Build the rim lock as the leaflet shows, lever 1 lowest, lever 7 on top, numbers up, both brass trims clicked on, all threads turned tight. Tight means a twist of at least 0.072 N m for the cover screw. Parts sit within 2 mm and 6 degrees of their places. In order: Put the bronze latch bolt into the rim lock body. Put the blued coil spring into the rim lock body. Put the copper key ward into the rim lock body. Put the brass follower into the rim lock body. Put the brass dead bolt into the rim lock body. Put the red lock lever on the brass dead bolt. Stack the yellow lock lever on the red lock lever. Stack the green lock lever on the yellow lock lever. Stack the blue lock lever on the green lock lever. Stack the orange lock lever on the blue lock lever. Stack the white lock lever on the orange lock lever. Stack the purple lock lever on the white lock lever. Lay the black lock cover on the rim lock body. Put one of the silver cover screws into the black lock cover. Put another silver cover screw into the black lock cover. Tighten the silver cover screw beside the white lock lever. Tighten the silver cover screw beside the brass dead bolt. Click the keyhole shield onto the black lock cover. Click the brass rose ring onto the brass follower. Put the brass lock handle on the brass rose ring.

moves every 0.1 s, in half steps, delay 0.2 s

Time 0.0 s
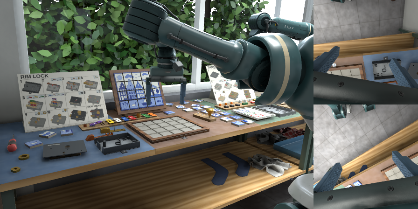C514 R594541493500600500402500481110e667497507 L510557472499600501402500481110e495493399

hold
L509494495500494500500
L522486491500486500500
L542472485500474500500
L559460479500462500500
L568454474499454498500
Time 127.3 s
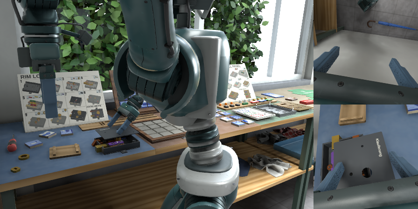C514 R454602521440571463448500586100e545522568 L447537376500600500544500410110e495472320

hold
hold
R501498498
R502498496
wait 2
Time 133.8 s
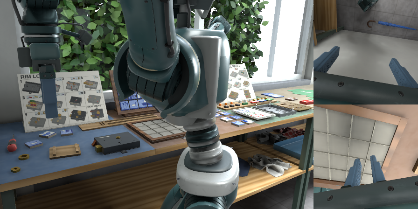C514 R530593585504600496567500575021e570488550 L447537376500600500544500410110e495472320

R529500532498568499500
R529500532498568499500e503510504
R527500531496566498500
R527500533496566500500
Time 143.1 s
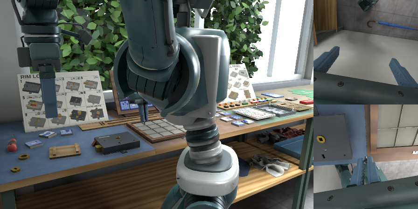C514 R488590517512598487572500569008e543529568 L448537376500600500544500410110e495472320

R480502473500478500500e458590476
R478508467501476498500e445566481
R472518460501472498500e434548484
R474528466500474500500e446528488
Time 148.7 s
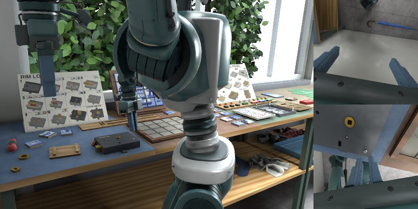C514 R480594506514598489547503588014e529542563 L447527376500600500544500410110e495462320

R568498585501468503500
R571500589501466503500
R574500592503466504500
R572498591503466504500
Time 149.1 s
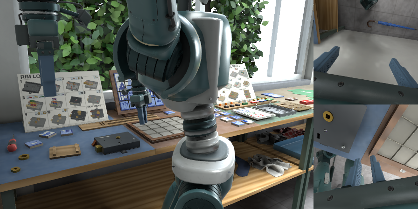C514 R493592522513599492529504596021e544509568 L448527376500600500544500410110e495462320

R572498592501466503500
R571498593500466504500e516398457
R572498592500466504500
R570500591500466504500
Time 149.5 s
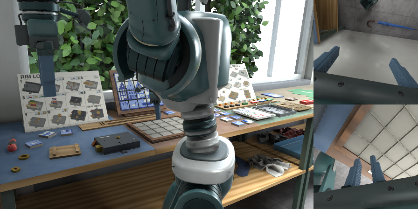C514 R509592541512599497504503600021e548477560 L447527376500600500544500410110e495462320

R570500591501466503500
R572500592501466503500
R571500589500466504500
R572500592498464504500
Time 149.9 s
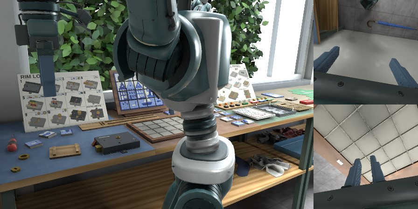C514 R527592563509600500476502597021e550468554 L447527376500600500544500410110e495462320

R573498590498464504500
R573500590498464504500
R572500587498464504500
R573500590498464504500
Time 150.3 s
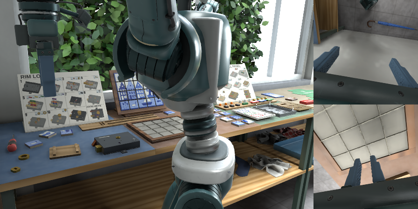C514 R542592581506600501455501589021e562472551 L447527376500600500544500410110e495462320

R572500587499466502500
R573500590499466502500e539562503
R567500583498466504500
R563500578498468504500
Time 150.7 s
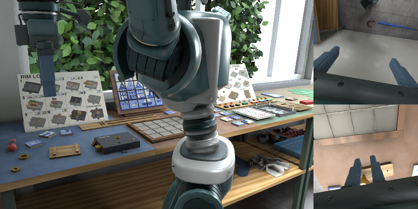C514 R558592600503600501434501575021e573484551 L447527376500600500544500410110e495462320

R549506561499476502500
R530510539500486500500
R515506520501492498500
hold
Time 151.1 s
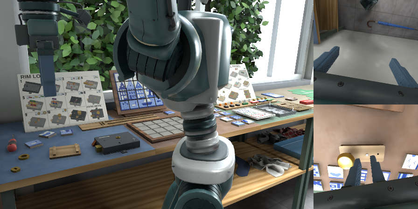C514 R570593615500600499420500561021e573495554 L447527376500600500544500410110e495462320

hold
hold
R500514500
R500530500
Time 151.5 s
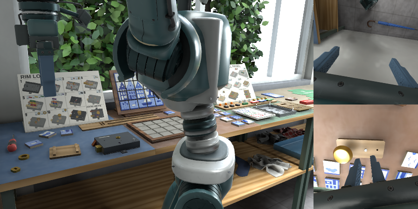C514 R571594616500600500419500559021e573496554 L447527376500600500544500410110e495462320

R498538499
R498538499502502501500
R498538499
R500538500
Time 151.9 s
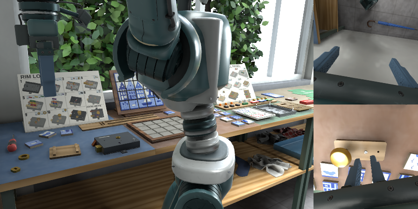C514 R571600616500600500419500559021e571500556 L447527376500600500544500410110e495462320

R498532499
R500522500
R500516500
R500514500
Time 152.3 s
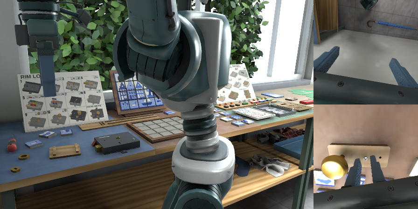C514 R571608616500600501420500559021e569504558 L447527376500600500544500410110e495462320

R500512500
R500512500
R500508500
hold
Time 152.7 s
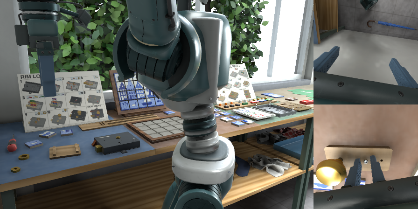C514 R571611616500600501419500559021e568506559 L447527376500600500544500410110e495462320

R500502500500500500479
hold
hold
hold
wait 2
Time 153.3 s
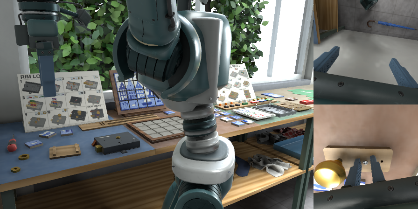C514 R571611616500600501419500559011e568507559 L447527376500600500544500410110e495462320

hold
hold
hold
hold
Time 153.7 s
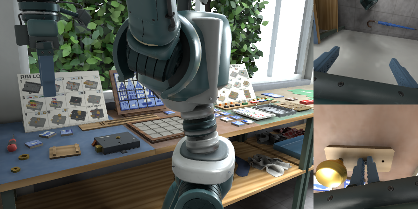C514 R571611616500600501419500559008e568507559 L447527376500600500544500410110e495462320

R500494500
R500486500
R500480500
R500478500
R500472500
R500462500
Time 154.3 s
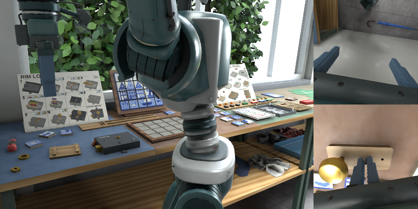C514 R571608616500600501419500559008e569504558 L447527376500600500544500410110e495462320

R499456497
R498452495500498500500
R491454491500494500500
R481458484500488500500
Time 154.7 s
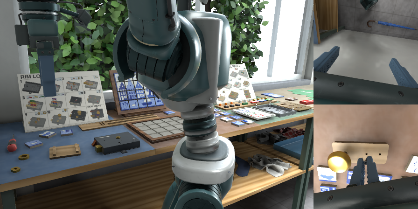C514 R570599615500600501419500559008e572497555 L447527376500600500544500410110e495462320

R463466465500478500500
R444476445500468500500
R427486430500456500500
R416496420498450499500e504466482
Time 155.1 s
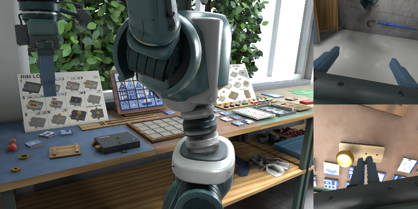C514 R564591610500600501412500548008e575488550 L447527376500600500544500410110e495462320

R411500416498448499500
R411502416499448502500
R410502415499448502500
R411500416498448499500
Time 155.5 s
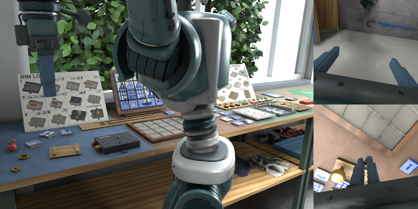C514 R546590593501600501401501513008e574480548 L447527376500600500544500410110e495462320

R412500414498448499500
R411502416499448502500e481506517
R411502416499448502500e478518523
R413500417500448500500e473526529
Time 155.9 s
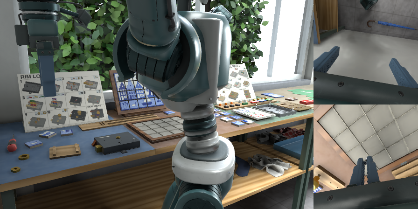C514 R526590574500600501404500473008e569479551 L447527376500600500544500410110e495462320

R411500416500448500500
R411500416500448500500
R411502416498448499500
R413502417498450499500
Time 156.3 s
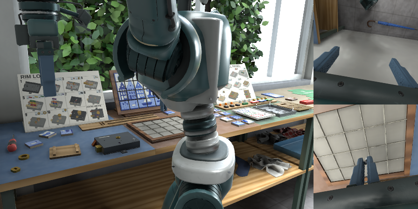C514 R504590554500600501425500434008e562487558 L447527376500600500544500410110e495462320

R411500416500448500500
R411500416500448500500
R411500416500448500500
R411500416500448500500
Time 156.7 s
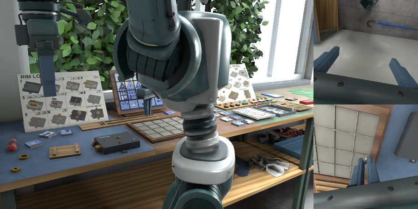C514 R484590536500600500457500410008e547507568 L447527376500600500544500410110e495462320

R411500416500450500500e386604493
R412502414500448500500
R411502416500448500500
R418506421500452500500
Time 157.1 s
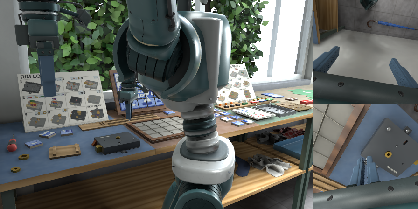C514 R467590520500600500490500401008e521531566 L448527376500600500544500410110e495462320

R437516437499462502500
R459526456499474502500
R474534475500484500500
R484536486500492500500
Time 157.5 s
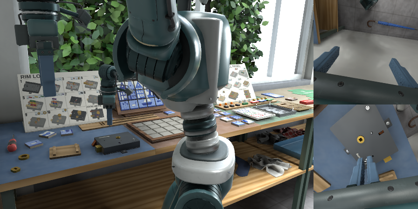C514 R451592505500600500522501402008e503541558 L447527376500600500544500410110e495462320

R493534492
R499530497500498500500
R500518500
hold
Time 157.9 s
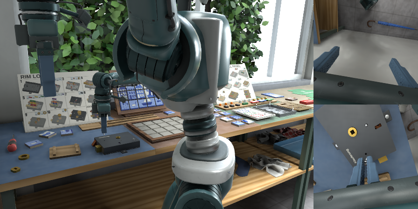C514 R448600502500600501528501404008e501544556 L447527376500600500544500410110e495462320

hold
hold
R500500500504500502500
R500502500511500505500
R500504500519500507500
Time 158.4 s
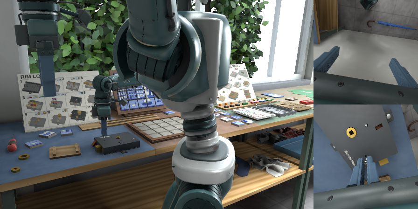C514 R448601502499600502528502404008e501544556 L447527376500600500544500410110e495462320

R499504502524500509500
R499504502528500511500
R501504503528500511500
R502504501526500510500e475504484
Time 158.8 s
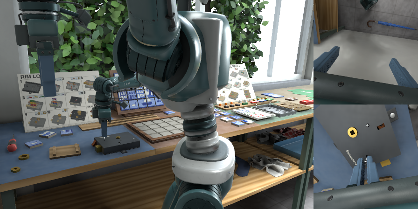C514 R448602503493598519528520406008e497546553 L447527376500600500544500410110e495462320

R499504502521502508500e473492487
R499504502513502506500
R500506500507500503500e486492496
Re489492499
